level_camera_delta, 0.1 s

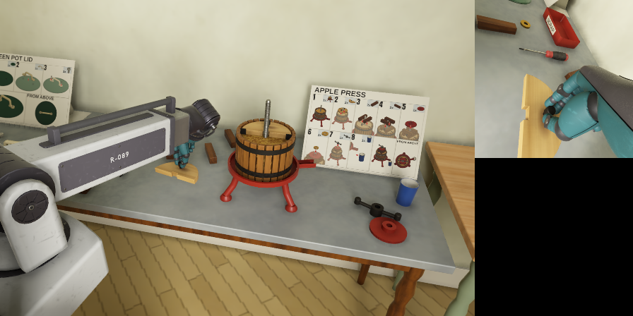R -159 643 981, -4 100 -7, -55 4 83, 7, tips 15 37 121, 23 61 122, 6 59 122, -8 29 69, -16 31 59. Base. Camera 771, 2 53 84, 100 -3 0

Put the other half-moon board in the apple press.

R516476498498518499493t501514494i499493498m500493497r500500496l500500498
